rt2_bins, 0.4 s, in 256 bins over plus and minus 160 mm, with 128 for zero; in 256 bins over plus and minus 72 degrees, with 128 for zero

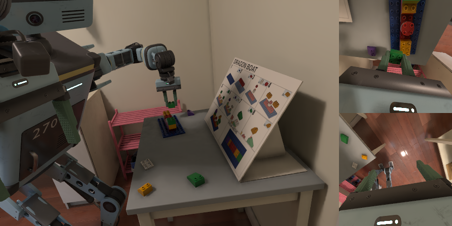R 443 -303 282, 0 0 -100, 0 -100 0, 110. L 381 390 85, -1 1 -100, -96 -27 0, 30. Base. Camera 709 -466 423, -35 86 -39, 94 31 -15

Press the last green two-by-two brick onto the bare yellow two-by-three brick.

0 128 128 128 128 128 128 0 110 117 127 127 127 148 217 128 128 128
